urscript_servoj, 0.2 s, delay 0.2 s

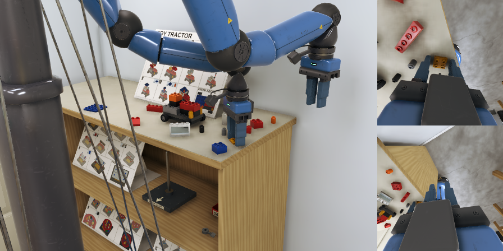R joints 15 19 85 0 -104 0, 534 -338 132, 0 0 -100, -26 -97 0, 24. L joints -48 27 51 0 -78 16, 416 -154 13, 0 0 -100, -53 -85 0, 47. Torso joints 781. Base. Camera -445 -738 458, 69 62 -36, 66 -75 -3
servoj([0.2626, 0.3310, 1.4851, -0.0002, -1.8170, -0.0015]) # right
rq_move(189) # right
servoj([-0.8340, 0.4692, 0.8935, -0.0019, -1.3627, 0.2796]) # left
rq_move(127) # left
set_torso([0.781])
set_base([0.000, 0.000, 0.0000])

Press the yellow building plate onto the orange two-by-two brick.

servoj([-0.8337, 0.4714, 0.8875, -0.0017, -1.3598, 0.2792]) # left
rq_move(254) # left
set_base([0.000, 0.000, -0.0003])
